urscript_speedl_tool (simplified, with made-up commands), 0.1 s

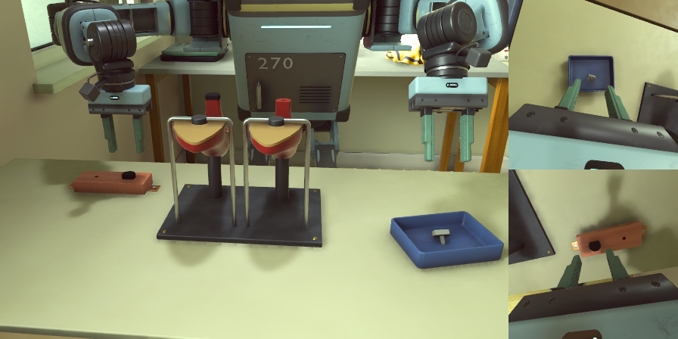R -263 341 887, 0 100 0, -99 0 11, 46. L 306 291 703, -4 87 -48, -100 0 8, 46. Base. Camera 436, -1 41 91, 100 1 0

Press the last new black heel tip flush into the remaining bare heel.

right: speedl(in_tool([-0.004, 0.002, 0.076, 0.00, 0.00, 0.00]), a=5)
right: rq_move(149)
left: speedl(in_tool([0.000, 0.000, 0.000, 0.00, 0.00, 0.00]), a=5)
left: rq_move(149)
set_base([0.000, 0.000, 0.00])
